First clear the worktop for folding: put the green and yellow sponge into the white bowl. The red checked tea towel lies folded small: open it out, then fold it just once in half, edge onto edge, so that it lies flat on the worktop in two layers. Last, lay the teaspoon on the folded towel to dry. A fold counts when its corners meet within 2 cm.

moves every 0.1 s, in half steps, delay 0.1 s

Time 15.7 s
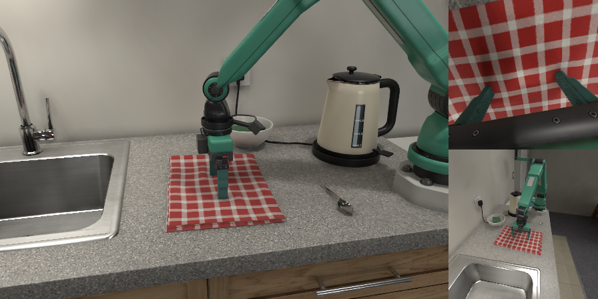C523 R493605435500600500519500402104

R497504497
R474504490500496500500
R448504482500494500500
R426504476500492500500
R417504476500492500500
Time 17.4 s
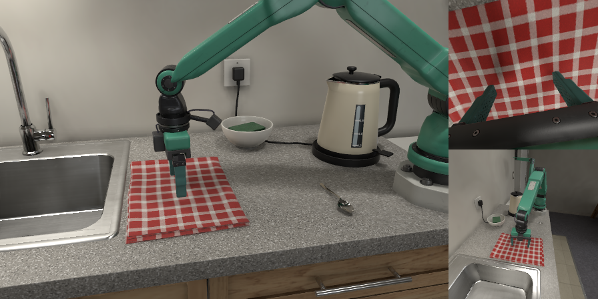C523 R471599426500600500526500404095

R455482400500506500460
R453486396500506500464
R451486395500506500500
R451486397500506500500
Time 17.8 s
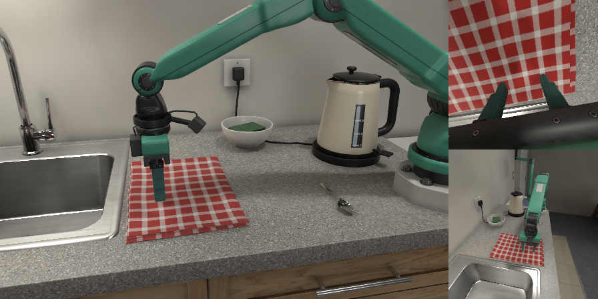C523 R463595409501600500523500403054

R454488402500506500500
R469492431
R484498464
hold
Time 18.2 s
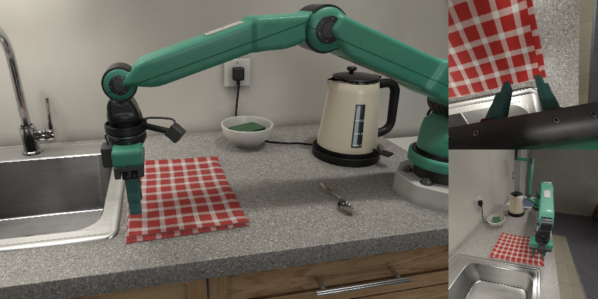C523 R456594394501600500520500402039

hold
hold
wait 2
R499520507500504500500
R499542512500508500500
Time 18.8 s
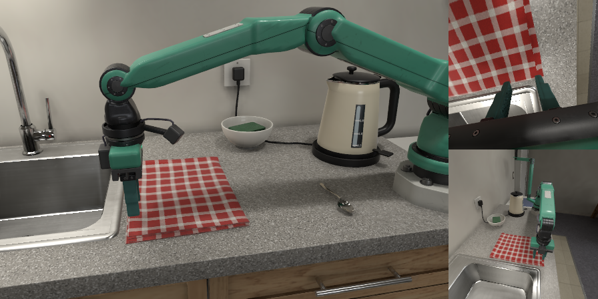C523 R456594394500600500520500402039

R499558513
R499554507
R502542504500502500500
R500530500
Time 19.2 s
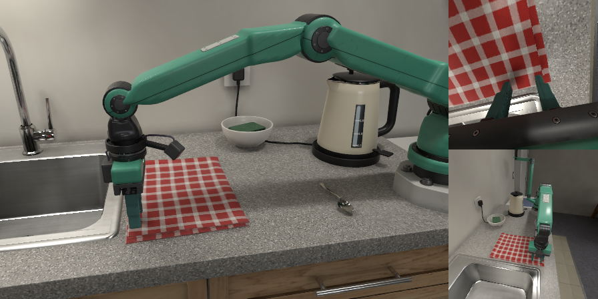C523 R456603395501600500516500401039

R500516500501500502500
R500508500501498502490
R500504500500496500490
R500504500500494500490
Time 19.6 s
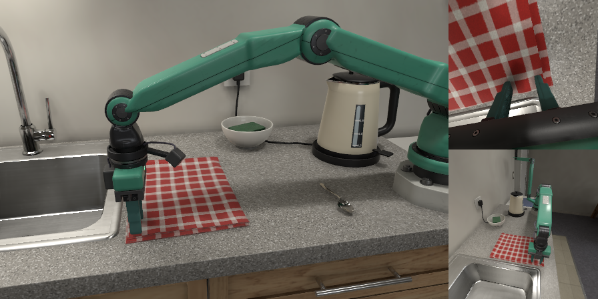C523 R456605395500600500517500401030

R500506500500494500490
R502506499500492500490
R503504501500492500490
R503504501500490500491
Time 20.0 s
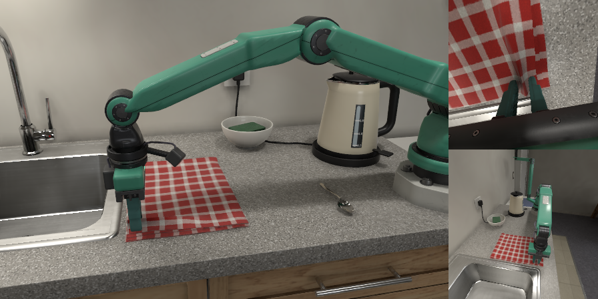C523 R456605395500600500521500402010

R503504501500490500495
R502504499499492498495
R500504500499494498500
hold
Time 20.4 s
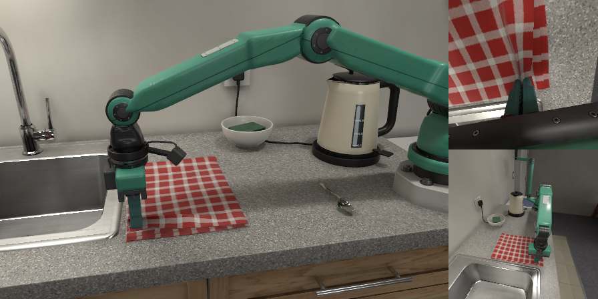C523 R456605395500600500525500403002

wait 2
R503502501
R501490506500500500500
R499476512
R498462516
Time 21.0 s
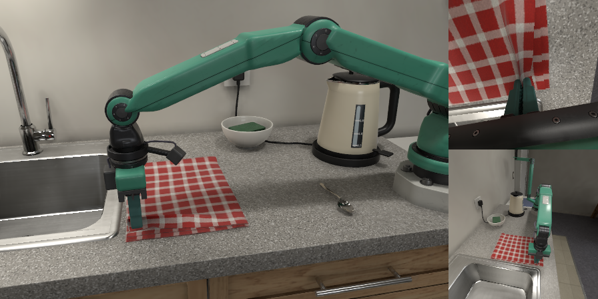C523 R456604396500600500526500403002

R496458515
R498470510
R498484505
hold
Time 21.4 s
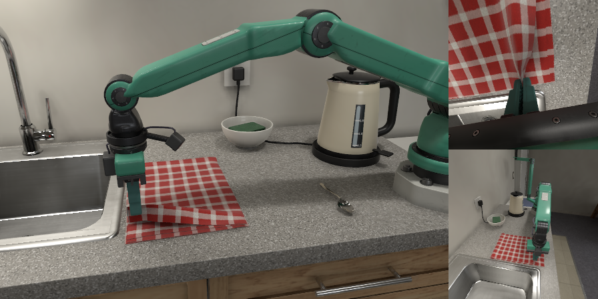C523 R455598398500600500526500403002

hold
hold
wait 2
R496470535499500503500
R489438568499500507500
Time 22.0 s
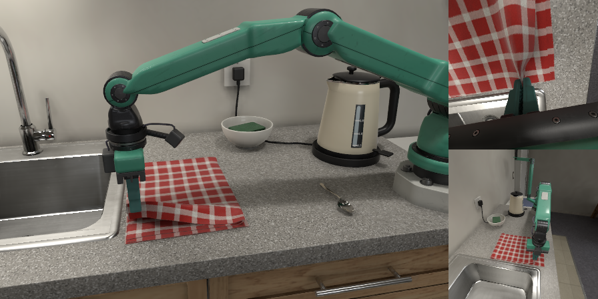C523 R455598398500600500526500403002

R483410600500500509500
R483406604500500509500
R484404606500500509500
R484404606500500511500
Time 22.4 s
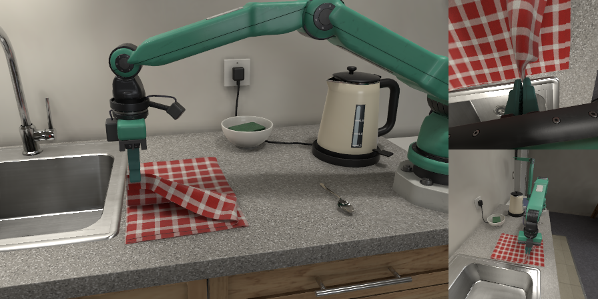C523 R453584414495600500526501403002

R484404606500500511500
R484406606502500510500
R484406606503500512500
R484404606504500514500
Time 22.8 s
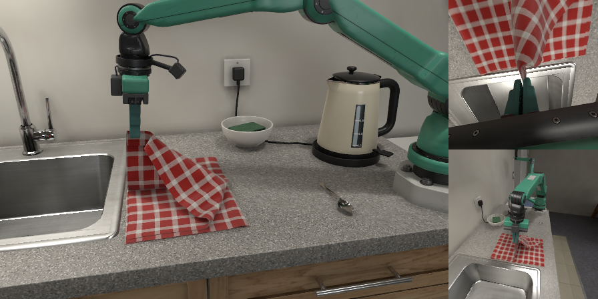C523 R450569429489599500526503403002

R484404606504500518500
R485404608505500522500
R483404609507500525500
R482408611510500526500
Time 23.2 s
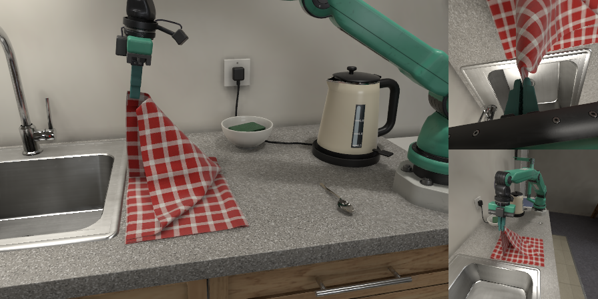C523 R447551450478598503525508404002

R481428618510500528500
R480456625512502527500
R478506626512502521500
R478550622510502513500
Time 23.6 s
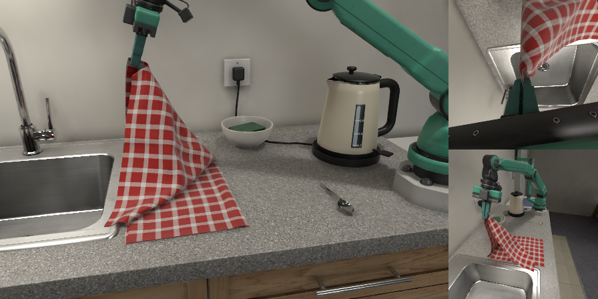C523 R444539469463592509523518404002

R478582613510502508500
R480592608510502507500
R482602600510500507500
R484610591509500505500
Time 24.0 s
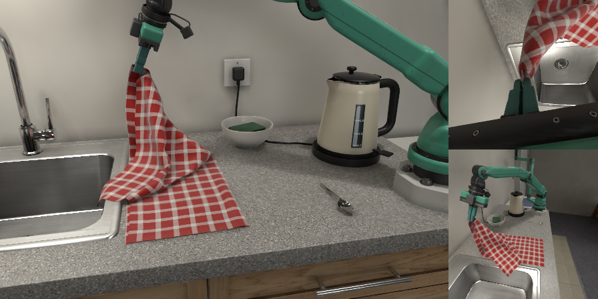C523 R440550486459590514521524405002

R486620570
R491630548502502499500
R494636527500502496500
R499638513498500495500
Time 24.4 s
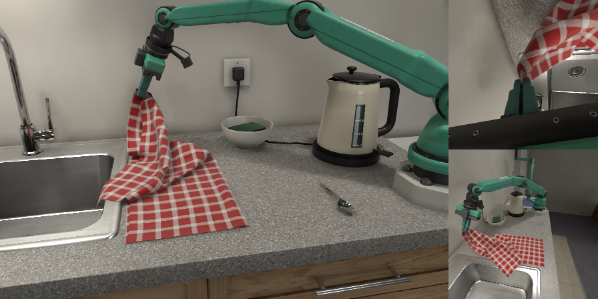C523 R438573500458589517520528406002

R501626506
R501610502498500496500
R500590500
R500576500498500496500
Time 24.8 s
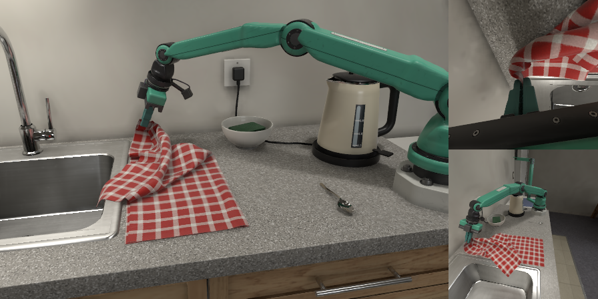C523 R438594501460590516521526406002

R500550500
hold
hold
hold
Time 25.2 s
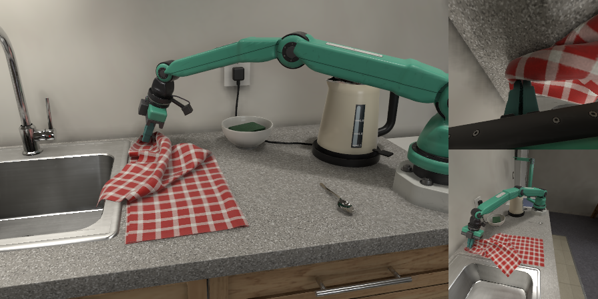C523 R437602501461591516521526406002

hold
R500498500500500500533
R500496500
R500492500
R500486500
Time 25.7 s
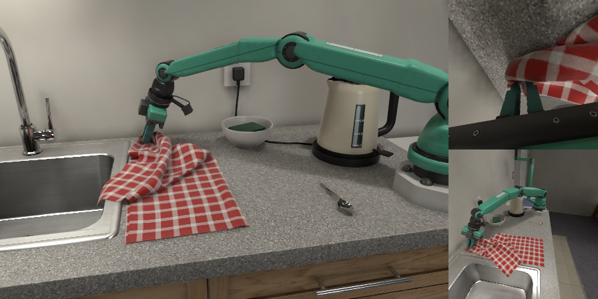C523 R438602501461591516521526406032

R500460500
R504432498500502500488
R518412485496508500500
R537412470490514498486
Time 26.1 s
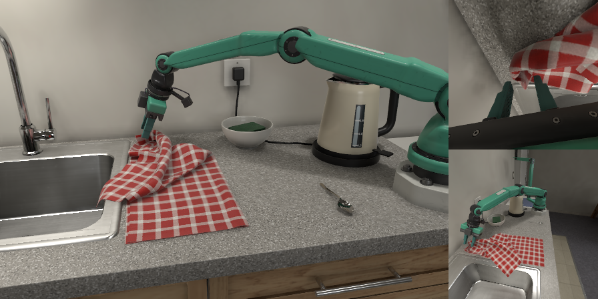C523 R438594501461591516521526406035

R558426450485524496500
R577442437481530493500
R592456426479536492500
R600460420478540490500
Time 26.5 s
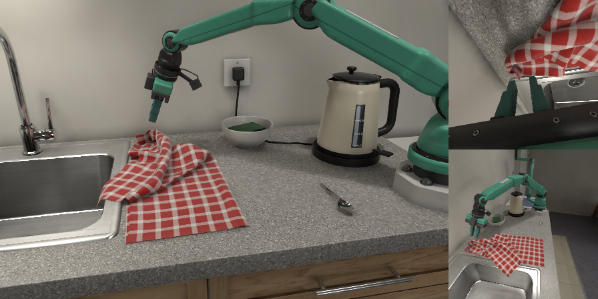C523 R450581491466593513505516401021

R605464416477542488500
R608470414479544488500
R613478414479544488500
R615484413481544487500
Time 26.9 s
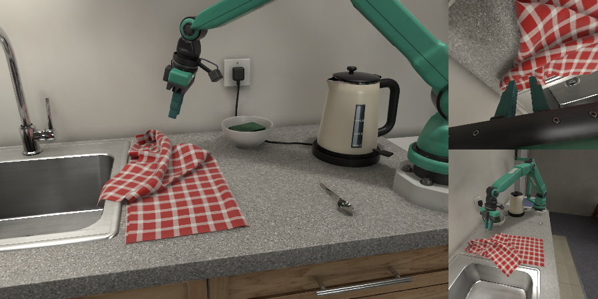C523 R465576479473596509484505401021

R615490415483544486500
R615494415484544485500
R616500417484546485500
R617504419486546484500
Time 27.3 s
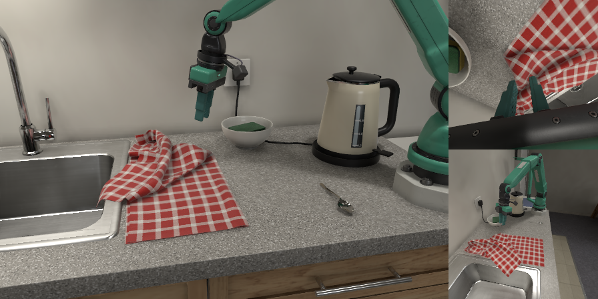C523 R485574465482598505459497409021

R617510419488546483500
R618514421490546483500
R618518421492546482500
R618520421494546481500
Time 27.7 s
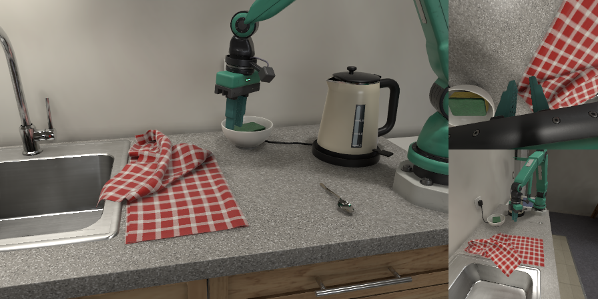C523 R505576451492600502436496423021

R616524421494546483500
R617528423496546482500
R616532426499546483500
R617536428501544482500
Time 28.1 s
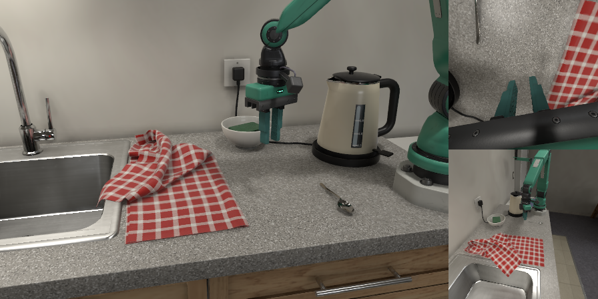C523 R528581436503600500416502446021

R615540429503544483500
R614546431507544481500
R611550435510546482500
R608554438512544483500
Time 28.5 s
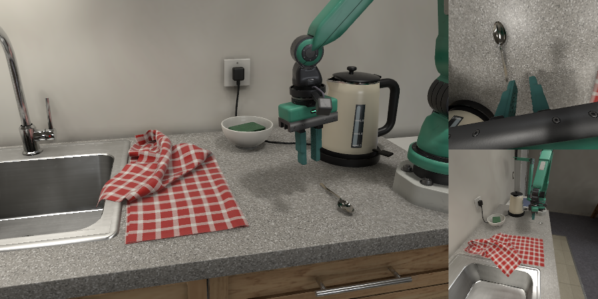C523 R545587425512599500406511467021

R583542456510534489500
R549526478
R516508497503508497500
R502502504
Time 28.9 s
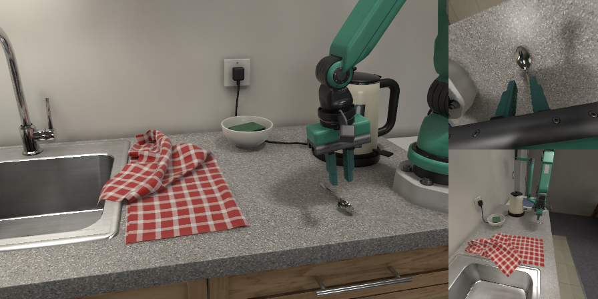C523 R558594418518598503403519485021

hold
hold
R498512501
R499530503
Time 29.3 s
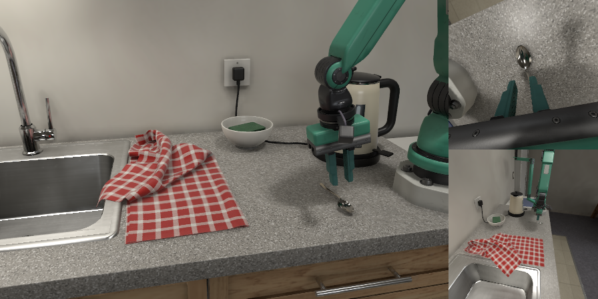C523 R558594418519598503403519486021

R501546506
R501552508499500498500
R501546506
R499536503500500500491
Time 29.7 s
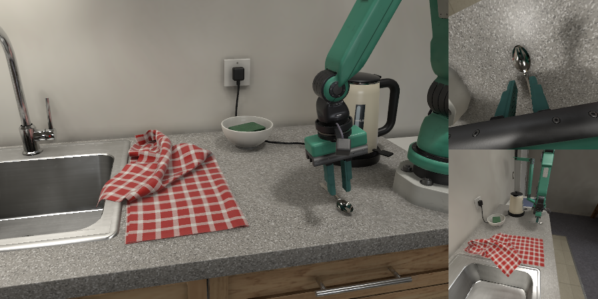C523 R558602419520598503403520486021

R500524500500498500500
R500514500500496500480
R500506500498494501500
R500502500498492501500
